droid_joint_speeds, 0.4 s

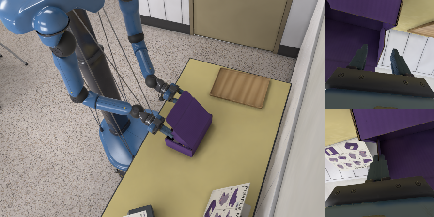R joints -22 -15 96 -64 -20 71, 521 -115 888, 95 4 -31, -3 100 5, 2. L joints -37 -18 101 -70 -45 83, 474 100 902, 94 11 -32, -13 99 -3, 56. Torso joints 742. Base. Camera 1037 -682 2189, -41 42 -81, 81 57 -11

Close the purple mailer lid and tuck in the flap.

[0.00, 0.00, 0.00, 0.01, 0.00, -0.01, 1.00, 0.00, -0.24, 0.86, 0.98, -0.18, -1.84, 0.40, 0.000, 0.000, 0.000, 0.000]
